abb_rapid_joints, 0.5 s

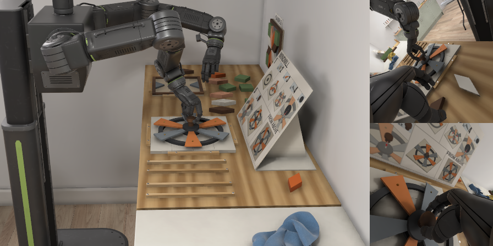R joints 107 4 -127 107 72 -79 144, 463 -22 65, -1 1 -100, 79 -61 -2, 24, tips 12 21 104, 20 58 105, 5 58 105, -8 33 49, -18 33 44. L joints 92 45 -103 66 134 -80 -96, 546 242 123, 0 -2 -100, 33 94 -2, 49, tips 13 -9 104, 20 -70 105, 6 -70 105, -9 -34 55, -18 -33 50. Torso joints 690. Base. Camera 339 -1679 787, 6 91 -41, 100 -6 1
T_ROB_R: MoveAbsJ [106.8,3.9,-127.0,107.3,71.8,-79.2,144.4], vmax, fine, tool0;
T_ROB_R: g_MoveTo 24.2;
T_ROB_R: Set_thumb [12.3,21.4,104.0];
T_ROB_R: Set_index [20.1,57.9,105.2];
T_ROB_R: Set_middle [5.0,58.4,104.9];
T_ROB_R: Set_ring [-7.9,33.3,48.8];
T_ROB_R: Set_little [-17.8,33.5,43.9];
T_ROB_L: MoveAbsJ [91.8,44.8,-103.4,66.4,134.5,-80.3,-95.6], vmax, fine, tool0;
T_ROB_L: g_MoveTo 48.9;
T_ROB_L: Set_thumb [13.0,-8.8,104.3];
T_ROB_L: Set_index [20.4,-70.4,105.4];
T_ROB_L: Set_middle [5.8,-70.1,105.1];
T_ROB_L: Set_ring [-8.5,-34.0,55.4];
T_ROB_L: Set_little [-18.1,-32.9,50.2];
Set_torso [690.2];
Set_base [0.0,0.0,0.0];

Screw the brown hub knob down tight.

T_ROB_R: MoveAbsJ [111.4,-8.3,-134.2,92.7,100.9,-79.3,160.6], vmax, fine, tool0;
T_ROB_R: g_MoveTo 27.0;
T_ROB_R: Set_thumb [11.8,19.5,104.2];
T_ROB_R: Set_index [20.2,58.9,105.2];
T_ROB_R: Set_middle [5.1,59.5,105.0];
T_ROB_R: Set_ring [-8.3,33.2,49.0];
T_ROB_R: Set_little [-17.4,33.5,44.1];
T_ROB_L: MoveAbsJ [92.0,44.8,-103.4,66.7,134.5,-80.3,-95.4], vmax, fine, tool0;
T_ROB_L: g_MoveTo 49.3;
T_ROB_L: Set_thumb [13.1,-8.8,104.4];
T_ROB_L: Set_index [20.3,-70.7,105.5];
T_ROB_L: Set_middle [5.8,-70.3,105.1];
T_ROB_L: Set_little [-17.9,-32.9,50.3];
Set_torso [689.0];
Set_base [-0.2,-0.1,0.0];
